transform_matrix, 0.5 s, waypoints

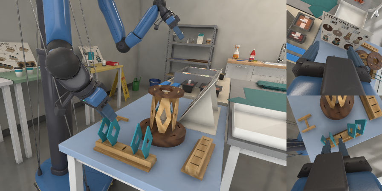R 377 -400 164, 31 53 -79, 87 -49 0, 28. L 581 200 436, 65 -2 -76, -3 -100 0, 94. Camera 580 -894 409, -17 94 -31, 98 20 7
right matrix: 0.388 0.870 0.305 0.377 0.687 -0.494 0.534 -0.400 0.615 0.002 -0.789 0.164; gripper: 0.028
left matrix: 0.756 -0.031 0.653 0.581 -0.021 -1.000 -0.022 0.200 0.654 0.003 -0.757 0.436; gripper: 0.094

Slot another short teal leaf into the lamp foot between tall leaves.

right matrix: 0.192 0.962 0.193 0.370 0.673 -0.272 0.688 -0.429 0.715 -0.002 -0.699 0.114
left matrix: 0.757 -0.030 0.653 0.581 -0.021 -1.000 -0.021 0.200 0.653 0.002 -0.757 0.436
